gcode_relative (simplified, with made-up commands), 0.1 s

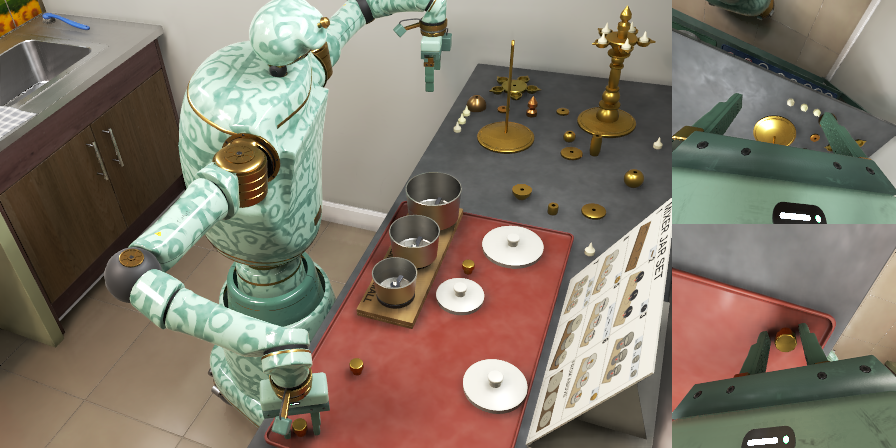R 300 -601 17, 0 0 -100, -94 -34 0, 41. L 385 384 187, 0 0 -100, 0 100 0, 110. Base. Camera 627 -1250 1061, -25 73 -63, 96 25 -9

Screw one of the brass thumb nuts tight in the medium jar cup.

T1 G91 G1 X0.0 Y0.0 Z0.0 A0.0 B0.0 C0.0 S0.9
